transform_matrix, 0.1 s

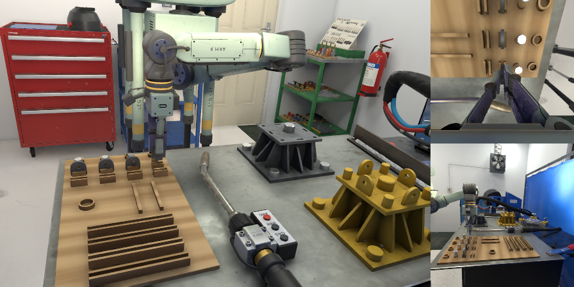R 528 -154 83, 0 0 -100, -100 1 0, 5. Base. Camera 1265 -314 432, -84 36 -40, 36 93 8
matrix: -0.009 -1.000 0.001 0.528 -1.000 0.009 -0.003 -0.154 0.003 -0.001 -1.000 0.083; gripper: 0.005
base: 0.000 0.000 0.000

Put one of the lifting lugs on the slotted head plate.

matrix: -0.009 -1.000 0.000 0.525 -1.000 0.009 -0.001 -0.124 0.001 0.000 -1.000 0.114; gripper: 0.000
